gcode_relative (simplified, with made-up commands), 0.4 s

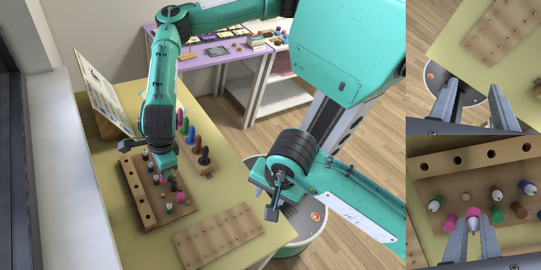R 647 -52 118, 0 0 -100, -8 -100 0, 15. L 478 190 201, -17 -8 -98, 43 -90 0, 40. Base. Camera 812 344 733, -41 -55 -72, -85 53 8

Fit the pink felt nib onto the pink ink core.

T1 G91 G1 X-56.7 Y-72.6 Z20.4 A-0.1 B-0.2 C0.0 S0.0
T2 G91 G1 X-0.3 Y-0.5 Z0.2
